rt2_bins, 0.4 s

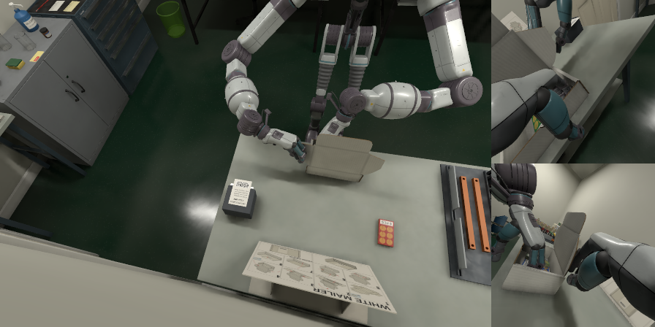R 743 -159 116, 18 54 -82, 32 76 57, 5, tips 22 46 153, 30 71 154, 6 70 154. L 617 -55 25, -4 2 -100, -90 44 4, 72, tips 21 -11 153, 30 -102 155, 6 -104 154. Base. Camera 1292 -139 1094, -43 -21 -88, -24 97 -12

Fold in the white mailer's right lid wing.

0 107 159 127 125 124 85 246 128 128 128 128 128 128 128 128 128 128 128 128 128 128 128 87 128 128 128 128 126 128 127 127 128 128 128 128
